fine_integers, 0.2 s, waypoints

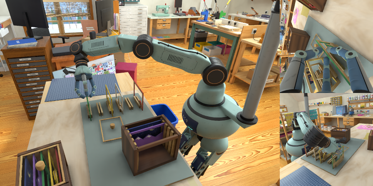R 605 -138 1041, 2 77 -64, -1 -64 -77, 25, tips 0 -21 147, 18 10 146, -17 10 146. Base. Camera 635 644 1501, -32 -80 -52, -93 36 2
60455,-13793,104053,-22628,222,-104,2503,0,-2098,14696,1770,1043,14624,-1714,1034,14642,0,0,0

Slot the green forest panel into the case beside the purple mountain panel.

60456,-13800,104064,-22630,225,-106,817,0,-2078,14693,670,364,14584,-513,300,14502,2,6,1
